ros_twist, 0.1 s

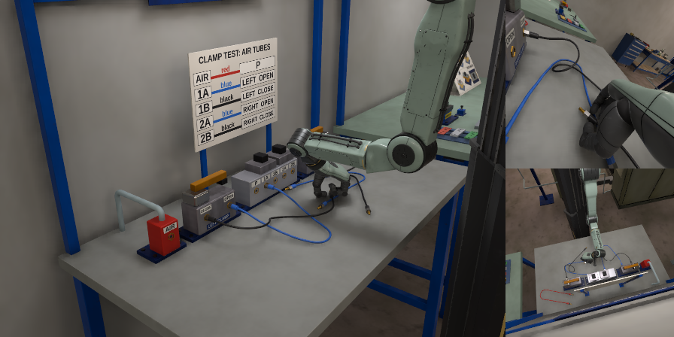R 285 -316 3, 5 -15 -99, -95 -33 1, 10, tips 22 37 129, 23 80 132, 8 53 89, -13 48 80. Base. Camera 407 1104 689, 9 -92 -38, -100 -8 -2

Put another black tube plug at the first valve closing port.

twist: {linear: {x: 0.005, y: 0.001, z: -0.012}, angular: {x: 0.00, y: 0.00, z: 0.00}}
gripper: {position: 0.009}
thumb: {thumb_x: 0.000, thumb_y: 0.000, thumb_z: 0.000}
index: {index_x: -0.001, index_y: -0.016, index_z: -0.005}
middle: {middle_x: 0.000, middle_y: 0.000, middle_z: 0.000}
ring: {ring_x: 0.000, ring_y: 0.000, ring_z: 0.000}
cmd_vel: {linear: {x: 0.000, y: 0.000}, angular: {z: 0.00}}
